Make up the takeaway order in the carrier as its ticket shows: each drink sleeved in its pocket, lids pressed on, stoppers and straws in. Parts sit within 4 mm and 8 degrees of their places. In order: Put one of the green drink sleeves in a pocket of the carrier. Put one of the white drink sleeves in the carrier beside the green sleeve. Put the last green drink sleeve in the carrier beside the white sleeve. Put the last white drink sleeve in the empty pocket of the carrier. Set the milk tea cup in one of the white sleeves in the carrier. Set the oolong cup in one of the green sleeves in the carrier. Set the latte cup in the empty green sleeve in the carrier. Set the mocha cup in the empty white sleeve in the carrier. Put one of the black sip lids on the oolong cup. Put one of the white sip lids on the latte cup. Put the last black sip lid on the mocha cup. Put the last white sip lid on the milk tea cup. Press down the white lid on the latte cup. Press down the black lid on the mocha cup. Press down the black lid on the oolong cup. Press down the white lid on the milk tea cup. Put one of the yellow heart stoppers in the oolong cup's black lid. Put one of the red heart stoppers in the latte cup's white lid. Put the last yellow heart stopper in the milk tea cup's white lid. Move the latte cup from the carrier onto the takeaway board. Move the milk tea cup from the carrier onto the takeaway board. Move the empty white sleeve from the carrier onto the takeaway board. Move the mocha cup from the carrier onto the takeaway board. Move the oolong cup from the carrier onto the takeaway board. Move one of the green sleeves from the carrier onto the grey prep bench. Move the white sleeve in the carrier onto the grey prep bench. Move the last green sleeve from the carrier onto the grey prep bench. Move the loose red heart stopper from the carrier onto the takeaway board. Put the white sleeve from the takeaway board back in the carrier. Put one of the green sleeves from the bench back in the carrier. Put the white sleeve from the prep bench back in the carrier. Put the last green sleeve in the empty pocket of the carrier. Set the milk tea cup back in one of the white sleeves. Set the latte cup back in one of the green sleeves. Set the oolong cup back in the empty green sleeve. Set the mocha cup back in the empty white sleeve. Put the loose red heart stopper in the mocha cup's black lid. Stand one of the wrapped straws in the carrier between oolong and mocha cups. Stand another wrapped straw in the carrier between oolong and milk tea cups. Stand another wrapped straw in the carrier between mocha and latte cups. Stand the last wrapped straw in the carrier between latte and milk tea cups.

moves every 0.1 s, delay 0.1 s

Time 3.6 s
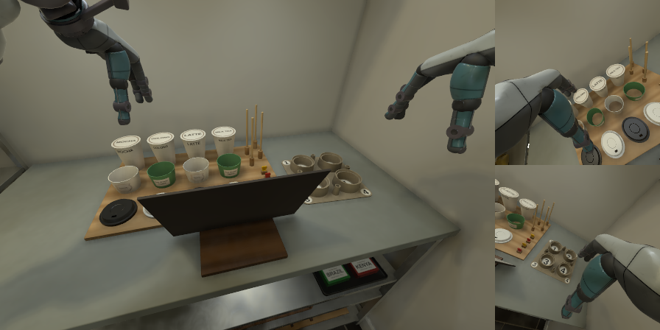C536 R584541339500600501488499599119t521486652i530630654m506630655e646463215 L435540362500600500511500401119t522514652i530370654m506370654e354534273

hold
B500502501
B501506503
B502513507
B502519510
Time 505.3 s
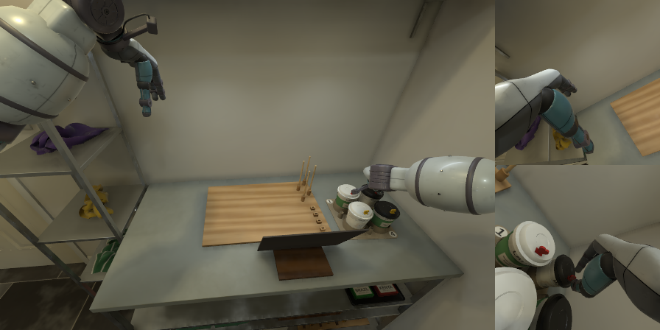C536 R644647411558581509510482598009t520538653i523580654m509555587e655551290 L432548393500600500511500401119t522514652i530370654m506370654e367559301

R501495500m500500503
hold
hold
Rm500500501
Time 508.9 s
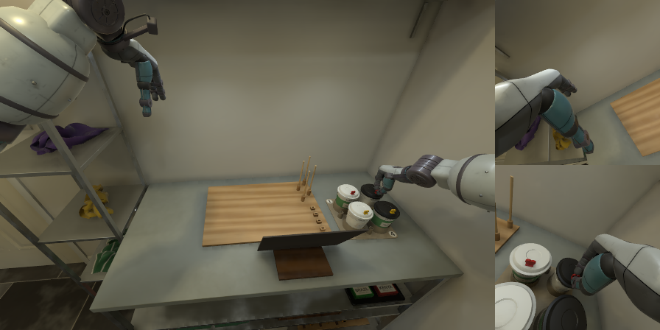C536 R646650411502599510517490598000t522545651i525571653m509554592e662551277 L432548394500600500511500401119t522514652i530370654m506370654e367559301

hold
hold
Rt500502500i500499500
Rt500506500i500495500
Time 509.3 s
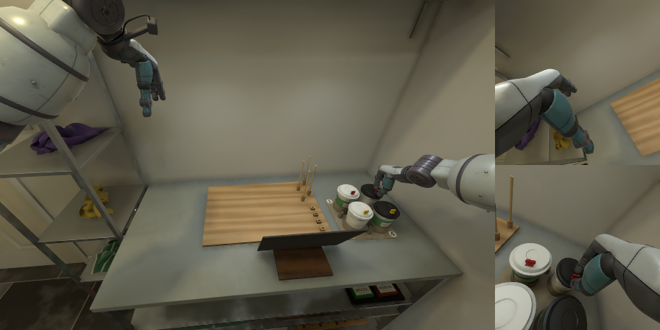C536 R646650411502599510517490598005t521540653i524577655m509554592e662551277 L432548394500600500511500401119t522514652i530370654m506370654e367559301

hold
Rt500505500i501495500
Rt500504500i501495500
Rt500504500i501495500
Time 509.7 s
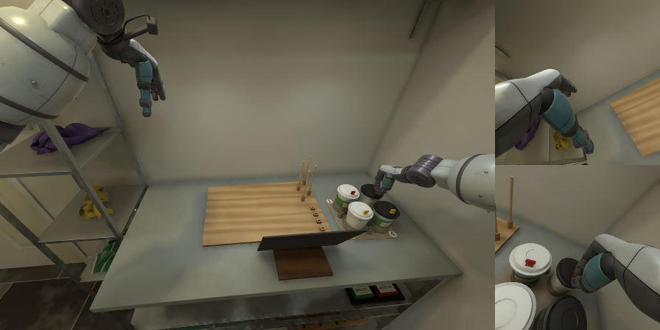C536 R646650411502599510517490598000t521546653i524571655m509554592e662551277 L432548394500600500511500401119t522514652i530370654m506370654e367559301

Rt500504500
Rt501505498i501494498
Rt502517493i503482492m500500497
Rt503529487i505470486m500499496
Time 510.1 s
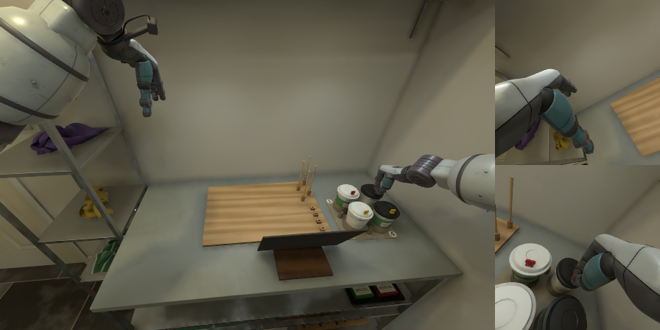C536 R646650411502599510517490598000t522549653i525569655m509554592e662551277 L432548394500600500511500401119t522514652i530370654m506370654e367559301

Rt504532485i506468484
Rm500500496
Rm500500496
Rm500500496
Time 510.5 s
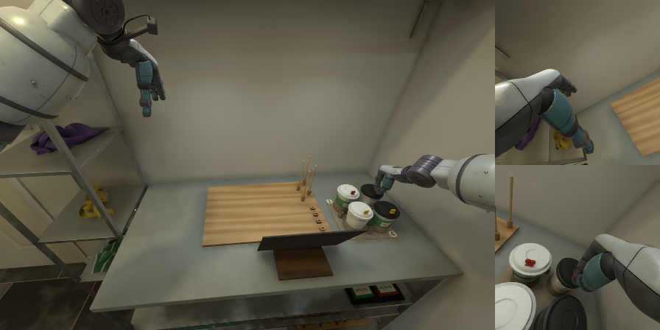C536 R646650411502599510517490598000t521550652i525567654m509554587e662551277 L432548394500600500511500401119t522514652i530370654m506370654e367559301

Rm500500496
hold
R500500500m500500496
R500502500
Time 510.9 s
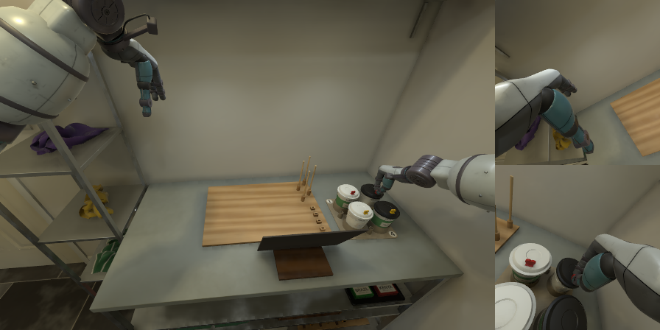C536 R646650411502599510517490598000t521550652i525567654m509554583e662551277 L432548394500600500511500401119t522514652i530370654m506370654e367559301

R500505499
R500508499499500500500m500502498
R500510500
R500512500
